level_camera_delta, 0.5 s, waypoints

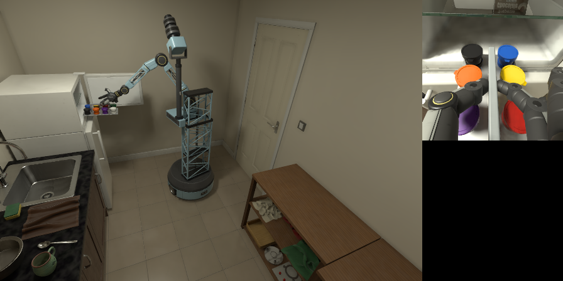R -1023 842 1896, -82 50 -27, -31 0 95, 6, tips 0 -16 175, 30 103 173, 0 13 178, -30 97 176. Base. Camera 1261, 4 53 85, 100 -7 0

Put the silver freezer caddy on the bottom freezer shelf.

R379503452500500501494t500535479i500505496m500450463r500500500 B500500500
